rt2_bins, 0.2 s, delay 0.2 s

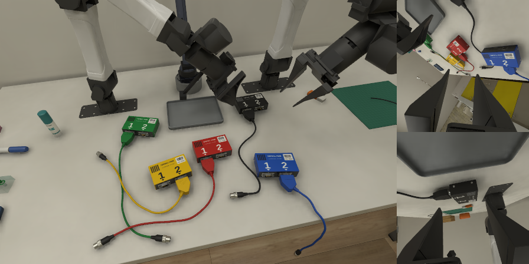R 173 101 69, -3 72 -69, -100 -4 0, 75. L 326 210 162, 3 -72 -69, 80 43 -42, 45. Camera 706 -84 499, -67 11 -73, 19 98 -3

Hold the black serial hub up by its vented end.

0 129 129 128 129 128 128 0 113 125 137 128 143 152 104
